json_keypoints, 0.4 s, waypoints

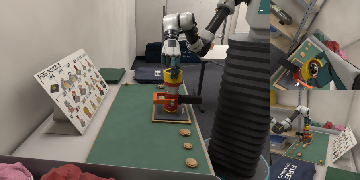R 531 -268 223, 2 0 -100, 86 51 1, 71, tips 15 7 125, 23 93 127, 5 93 125, -10 43 56, -22 42 51. Base. Camera 1241 59 490, -72 -55 -42, -60 80 -2
{"arm": {"points": [529.1, -267.6, 342.8, 491.7, -291.1, 222.2, 570.2, -244.7, 223.3], "thumb": [15.4, 6.6, 124.9], "index": [23.2, 92.9, 127.3], "middle": [5.4, 92.7, 125.0], "ring": [-9.7, 43.4, 55.6], "little": [-22.1, 41.9, 50.7]}, "base": [0.0, 0.0, 0.000]}

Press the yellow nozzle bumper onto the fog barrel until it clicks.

{"arm": {"points": [528.9, -268.2, 323.7, 496.1, -287.5, 203.7, 561.7, -248.7, 203.8], "thumb": [19.6, 61.8, 107.9], "index": [21.8, 68.7, 127.4], "middle": [5.2, 62.0, 118.3], "ring": [-9.8, 43.6, 55.5], "little": [-21.8, 42.0, 50.6]}, "base": [0.1, 0.0, 0.000]}
